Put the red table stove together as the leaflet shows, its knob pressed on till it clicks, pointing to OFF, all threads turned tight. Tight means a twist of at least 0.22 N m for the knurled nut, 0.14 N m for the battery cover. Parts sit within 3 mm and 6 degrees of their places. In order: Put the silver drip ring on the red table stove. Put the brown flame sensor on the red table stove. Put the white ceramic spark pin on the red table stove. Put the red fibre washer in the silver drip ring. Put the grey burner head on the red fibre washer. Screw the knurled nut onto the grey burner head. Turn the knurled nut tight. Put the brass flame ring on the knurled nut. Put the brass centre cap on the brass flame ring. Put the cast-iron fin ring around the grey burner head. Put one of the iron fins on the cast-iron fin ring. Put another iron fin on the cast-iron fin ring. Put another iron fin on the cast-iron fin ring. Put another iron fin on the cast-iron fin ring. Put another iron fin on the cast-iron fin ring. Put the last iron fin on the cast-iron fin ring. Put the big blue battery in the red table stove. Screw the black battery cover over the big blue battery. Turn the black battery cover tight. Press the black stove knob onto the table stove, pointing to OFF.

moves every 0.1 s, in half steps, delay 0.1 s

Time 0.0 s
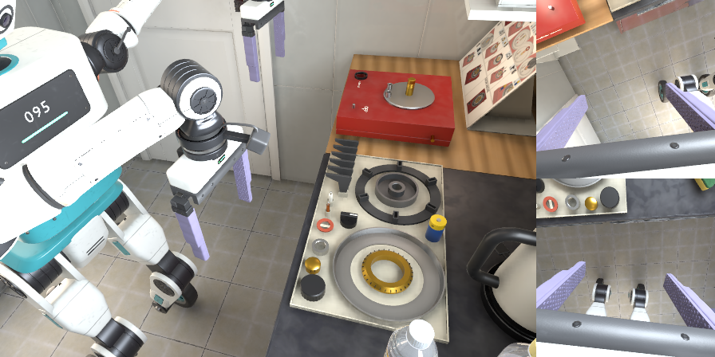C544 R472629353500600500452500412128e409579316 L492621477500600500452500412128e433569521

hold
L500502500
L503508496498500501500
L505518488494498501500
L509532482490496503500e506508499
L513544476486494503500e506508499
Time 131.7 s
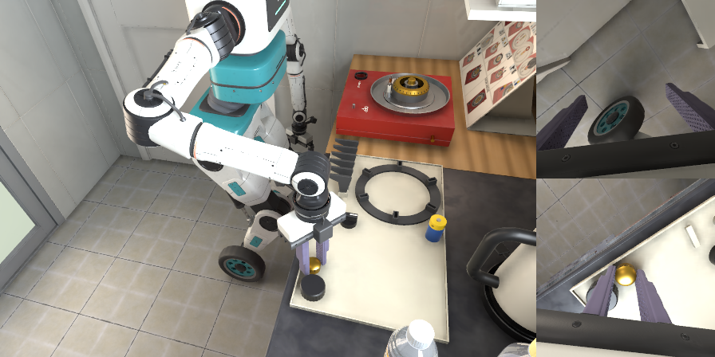C544 R511680364501600497586501552033e441594389 L514810594496600495570499428128e511667597

R514448524500496500500
R528456544500494500500
R543462566500490500500
R550468580501486502500
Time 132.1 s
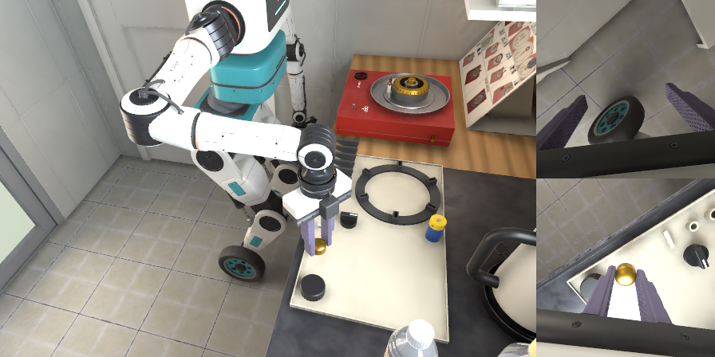C544 R516669371502600496584500555033e441594389 L514810594496600495570499428128e511667597

R554474587501486502500
R556476588502486499500
R554476587502486499500e555472493
R554476587502488499500
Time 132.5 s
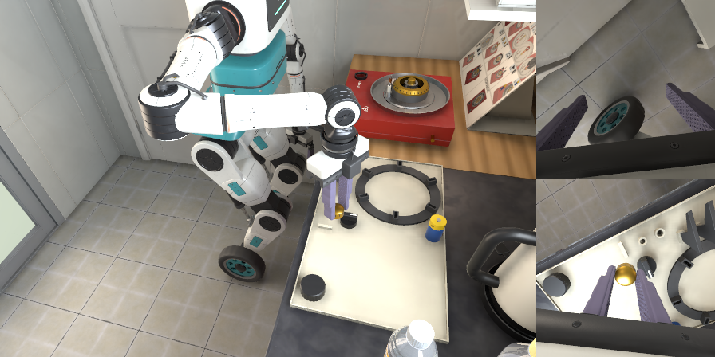C544 R528664390502600497577501564033e450591387 L515810594496600495569499428128e511667597

R555478586502488499500
R555480586502486499500
R556480588502486499500
R554482589500486500500e583468515
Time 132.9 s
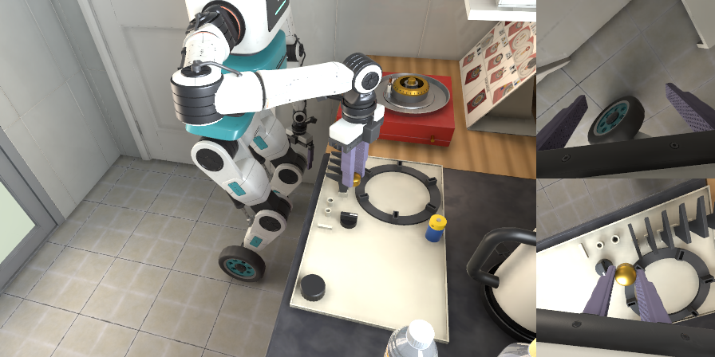C544 R541658412502600497569500572033e470583388 L514810594496600495570499428128e510667596

R554482589500486500500e584466522
R555482586502486499500e583472529
R555484586502486499500
R556486588502486499500
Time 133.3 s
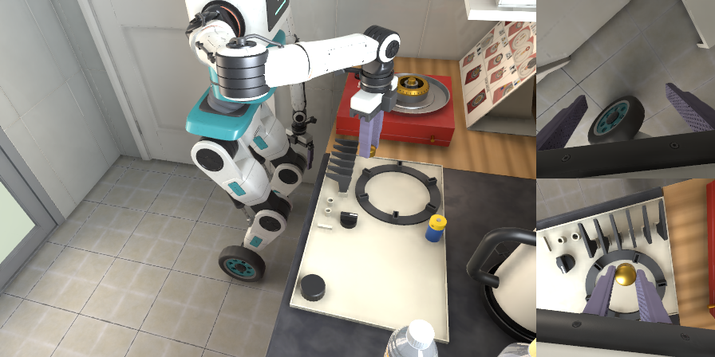C544 R554654432502600497561501579033e489576394 L514810594496600495569499428128e510667597

R556484588502486499500
R556484588500486500500
R554484589499486498500
R556484588501486497500e568486562
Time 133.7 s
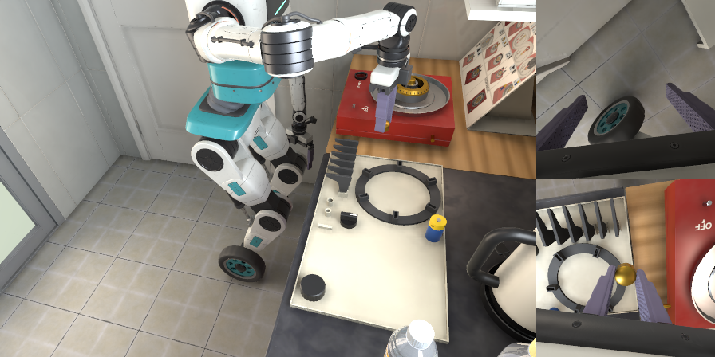C544 R565652450502600498553501585033e504574403 L514810594496600495570499428128e510667597

R555484586502486499500e565488566
R556484588502486499500e562494572
R554486589501486497500 Le497500499
R556486588501488497500
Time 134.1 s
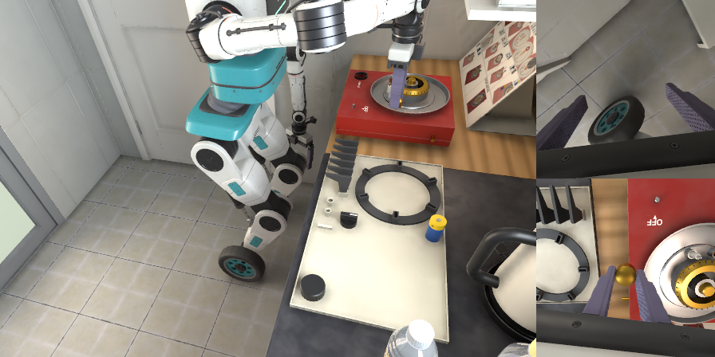C544 R577648469502600498543501590033e519572418 L515810594496600495569499428128e511667597

R556484588501486497500
R555484586499486498500
R551488582499488498500
R547494573499488498500
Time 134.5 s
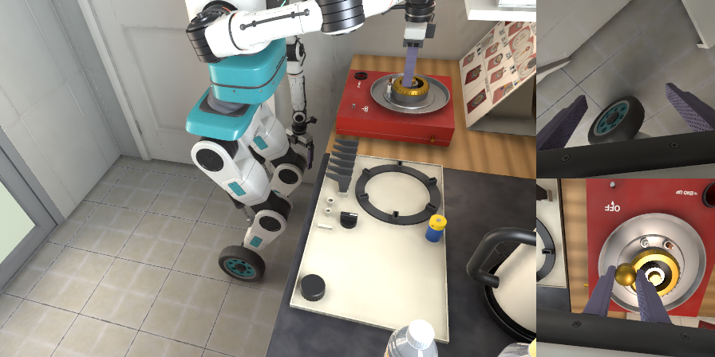C544 R589645489502600498534501594033e530572438 L514810594496600495569499428128e511667597

R533506550501492497500
R520516528501496497500
R509514509
hold
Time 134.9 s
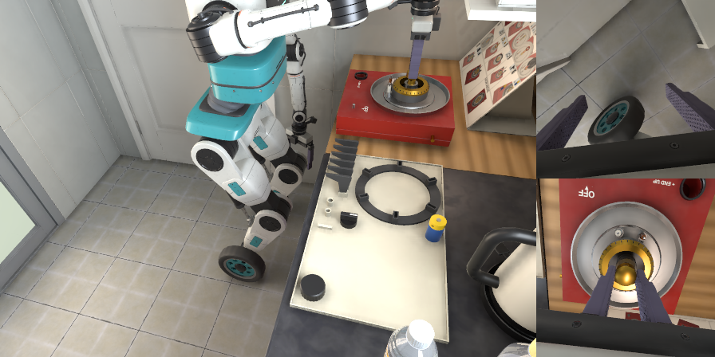C544 R595647499503600499529500596033e535576453 L514810594496600495570499428128e511667597

hold
hold
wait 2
R500502500
R502506499
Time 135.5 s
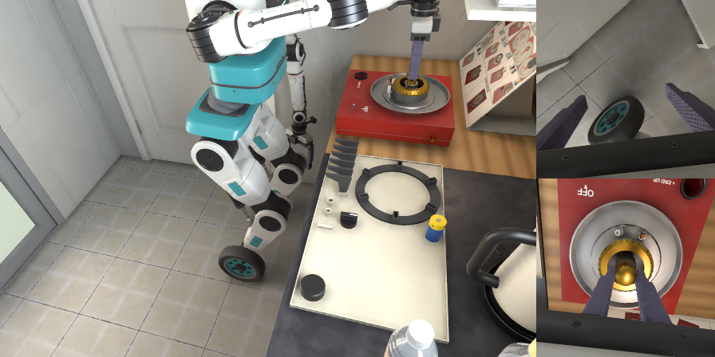C544 R595647499504600499529500596033e535576452 L514810594496600495570499428128e511667597

R500510500
R500510500
R500510500
R500512500
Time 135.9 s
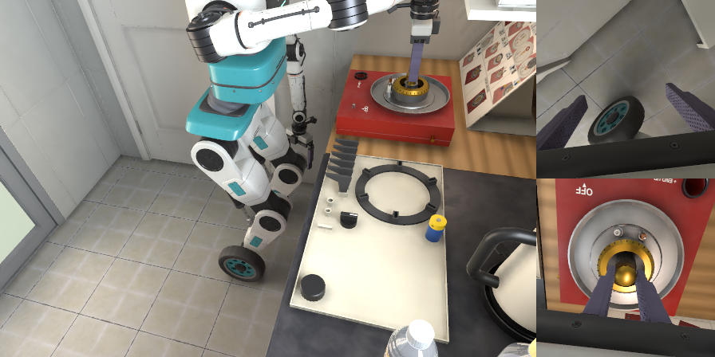C544 R596649499504600499529500596033e535577452 L514810594496600495570499428128e511667597

R500512500
R500510500
R500508500
R500506500
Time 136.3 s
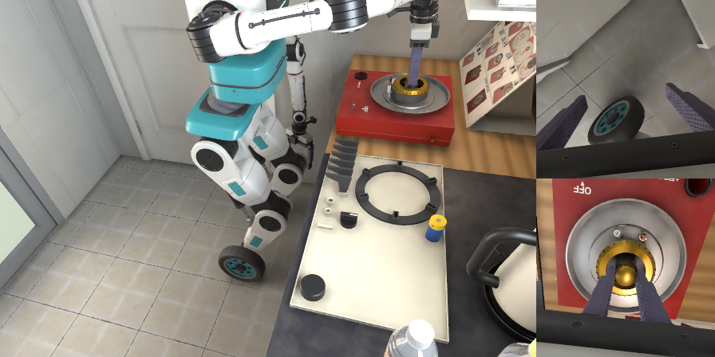C544 R596652499503600499529500596033e536578452 L514810594496600495570499428128e511667597

hold
hold
R500502500501500502510
R500500500501500502511
hold
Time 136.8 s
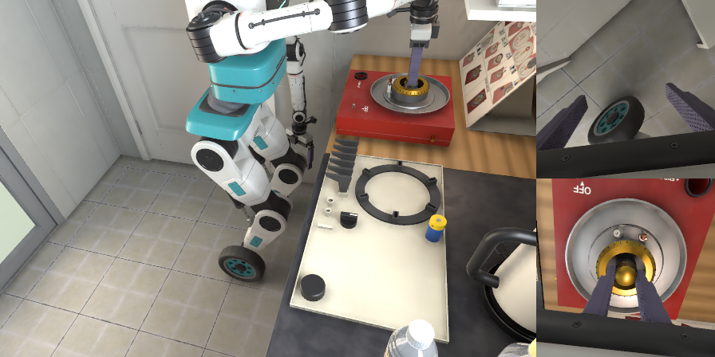C544 R596652499503600499529500596033e536579452 L514810594496600495570499428128e511667597

hold
hold
hold
hold
R500474500
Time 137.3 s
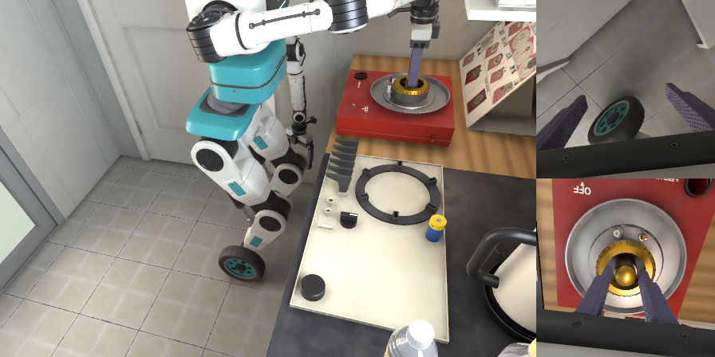C544 R596652499503600499529500596044e536579452 L514810594496600495570499428128e511667597

R498454496500496500500
R490460485500488500500
R482480467500478500490
R469494442500462500500
